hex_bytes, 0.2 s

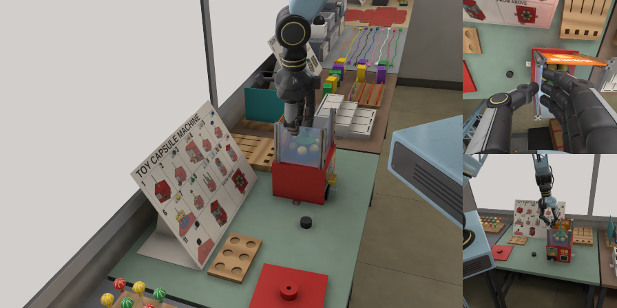R 140 539 1017, 5 99 11, 37 -12 92, 1, tips 0 -14 175, 30 11 178, 0 11 178, -30 10 178. Camera 785, -3 52 85, 100 7 0

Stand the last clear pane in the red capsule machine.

800800800800800800F528007CF80A80084380480084A804800850804
